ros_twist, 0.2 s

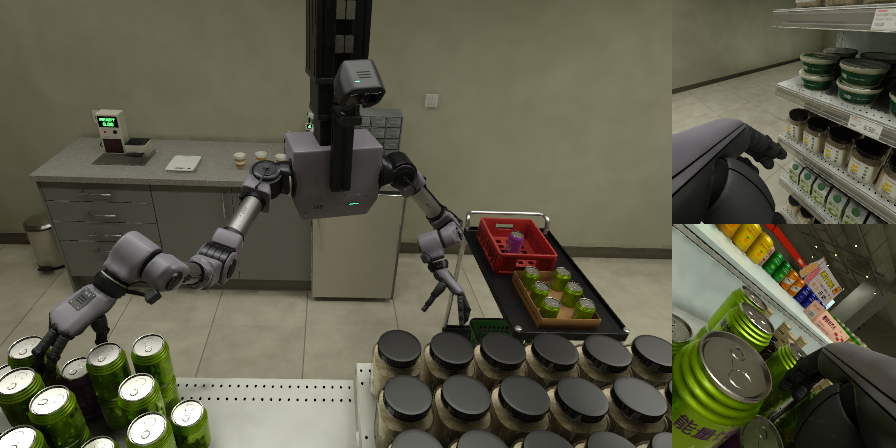R 635 -655 1393, 11 -32 -94, 65 -70 31, 82, tips 15 -1 124, 25 95 126, 5 95 125, -11 40 66, -27 38 60. L 427 254 1136, 41 -38 -83, -67 -74 1, 96, tips 15 12 123, 26 -105 124, 5 -106 125, -16 -106 122, -40 -102 103. Base. Camera 1313 -347 2060, -82 23 -52, 25 97 4

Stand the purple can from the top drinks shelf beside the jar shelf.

right_twist: {linear: {x: -0.002, y: 0.001, z: -0.076}, angular: {x: 0.00, y: 0.00, z: 0.00}}
right_gripper: {position: 0.082}
right_thumb: {thumb_x: 0.000, thumb_y: 0.000, thumb_z: 0.000}
right_index: {index_x: 0.000, index_y: 0.000, index_z: 0.000}
right_middle: {middle_x: 0.000, middle_y: 0.000, middle_z: 0.000}
right_ring: {ring_x: 0.000, ring_y: 0.000, ring_z: 0.000}
right_little: {little_x: 0.000, little_y: 0.000, little_z: 0.000}
left_twist: {linear: {x: 0.000, y: 0.000, z: 0.000}, angular: {x: 0.00, y: 0.00, z: 0.00}}
left_gripper: {position: 0.096}
left_thumb: {thumb_x: 0.000, thumb_y: 0.000, thumb_z: 0.000}
left_index: {index_x: 0.000, index_y: 0.000, index_z: 0.000}
left_middle: {middle_x: 0.000, middle_y: 0.000, middle_z: 0.000}
left_ring: {ring_x: 0.000, ring_y: 0.000, ring_z: 0.000}
left_little: {little_x: 0.000, little_y: 0.000, little_z: 0.000}
cmd_vel: {linear: {x: 0.000, y: 0.000}, angular: {z: 0.00}}
